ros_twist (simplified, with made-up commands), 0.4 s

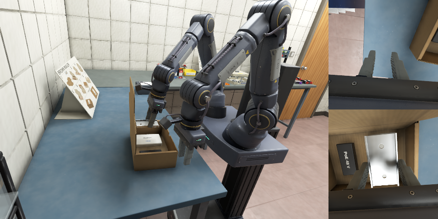R 466 22 119, 21 0 -98, 1 -100 0, 55. L 392 291 134, -1 0 -100, 15 -99 0, 29. Base. Camera 598 723 516, -24 -87 -42, -97 22 10

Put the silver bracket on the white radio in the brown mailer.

right_twist: {linear: {x: -0.006, y: 0.000, z: -0.066}, angular: {x: 0.00, y: 0.00, z: 0.00}}
right_gripper: {position: 0.049}
left_twist: {linear: {x: 0.000, y: 0.000, z: 0.000}, angular: {x: 0.00, y: 0.00, z: 0.00}}
left_gripper: {position: 0.029}
cmd_vel: {linear: {x: 0.000, y: 0.000}, angular: {z: 0.000}}
